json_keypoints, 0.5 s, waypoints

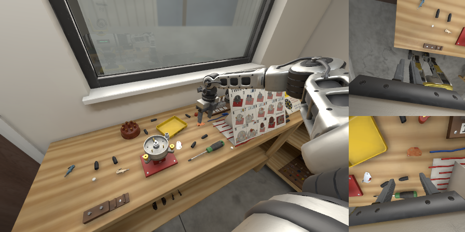R 486 -409 103, 0 -1 -100, 14 -99 0, 65. L 329 300 290, 0 -1 -100, -9 -100 1, 14. Base. Head -27 38. Camera 117 -39 505, 71 -35 -61, -45 -89 0
{"right": {"points": [486.4, -408.0, 223.2, 480.1, -366.6, 103.0, 491.6, -450.6, 103.4]}, "left": {"points": [329.0, 300.9, 410.1, 328.0, 283.3, 290.3, 330.9, 316.9, 290.0]}, "base": [0.0, 0.0, 0.000], "head": [-0.465, 0.662]}

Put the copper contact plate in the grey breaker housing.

{"right": {"points": [531.8, -439.3, 170.9, 540.1, -398.2, 50.7, 522.0, -481.0, 51.1]}, "left": {"points": [329.1, 301.0, 410.0, 328.0, 283.4, 290.2, 330.9, 317.0, 289.9]}}
